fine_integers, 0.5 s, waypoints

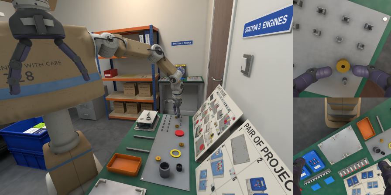R 284 10 1228, 0 0 -100, 0 100 0, 126, tips 0 -74 146, 0 74 147. L 133 697 802, 0 0 -100, -79 61 0, 31, tips 0 24 130, 0 -24 130. Base. Camera 674 -28 1287, -72 60 -34, 66 75 -7
28400,984,122845,1,-31395,36,12610,0,-7438,14612,0,7363,14674,13301,69684,80234,13871,-28124,8,3110,0,2419,13040,0,-2351,13036,0,0,0

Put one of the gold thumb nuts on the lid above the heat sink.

28338,1047,122847,11,-31389,45,12610,0,-7436,14613,0,7361,14675,13343,69806,78298,13781,-28197,-39,3162,0,2417,13048,0,-2350,13036,-6,4,1
